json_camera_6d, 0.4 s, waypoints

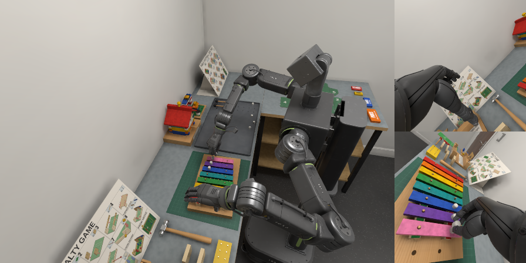R 101 116 1292, 8 74 66, -66 54 -53, 8, tips 12 29 104, 21 49 106, 5 51 105, -8 36 47, -19 35 43. L 19 223 757, -24 62 75, 86 50 -13, 81, tips 13 10 103, 18 -89 104, 3 -90 105, -11 -90 102, -24 -88 86. Base. Camera 1845, -7 -75 -66
{"right": {"position": [0.101, 0.116, 1.292], "rotation": [0.751, 0.394, -0.529, -0.655, 0.538, -0.530], "gripper": 0.008, "thumb": [0.012, 0.029, 0.104], "index": [0.021, 0.049, 0.106], "middle": [0.005, 0.051, 0.105], "ring": [-0.008, 0.036, 0.047], "little": [-0.019, 0.035, 0.043]}, "left": {"position": [0.019, 0.223, 0.757], "rotation": [0.456, -0.607, 0.651, 0.856, 0.500, -0.133], "gripper": 0.081, "thumb": [0.013, 0.010, 0.103], "index": [0.018, -0.089, 0.104], "middle": [0.003, -0.090, 0.105], "ring": [-0.011, -0.090, 0.102], "little": [-0.024, -0.088, 0.086]}, "base": [0.000, 0.000, 0.000]}

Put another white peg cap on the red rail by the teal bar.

{"right": {"position": [0.054, 0.190, 1.227], "rotation": [0.719, 0.421, -0.553, -0.692, 0.511, -0.509], "gripper": 0.000, "thumb": [0.014, 0.039, 0.101], "index": [0.019, 0.042, 0.104], "middle": [0.005, 0.049, 0.104], "ring": [-0.008, 0.036, 0.047], "little": [-0.018, 0.035, 0.044]}, "left": {"position": [0.019, 0.223, 0.758], "rotation": [0.456, -0.607, 0.650, 0.855, 0.501, -0.132], "gripper": 0.081, "thumb": [0.013, 0.010, 0.103], "index": [0.018, -0.089, 0.104], "middle": [0.003, -0.090, 0.105], "ring": [-0.011, -0.090, 0.102], "little": [-0.024, -0.088, 0.086]}, "base": [0.000, 0.000, 0.000]}
